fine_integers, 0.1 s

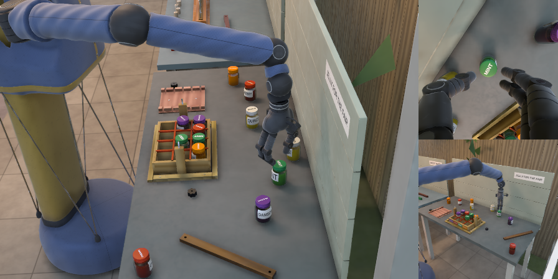R 989 -328 119, -1 1 -100, -60 -80 0, 51, tips 0 -38 177, 15 36 178, -15 36 178. Base. Camera 1214 -1734 1185, -25 78 -58, 96 27 -6
98929,-32812,11892,-29723,9979,194,5149,0,-3764,17653,1517,3629,17813,-1517,3641,17826,0,0,0

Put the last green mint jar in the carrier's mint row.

99612,-33130,11696,-29796,10015,-6,5118,0,-3776,17650,1517,3640,17806,-1517,3652,17819,-11,9,3
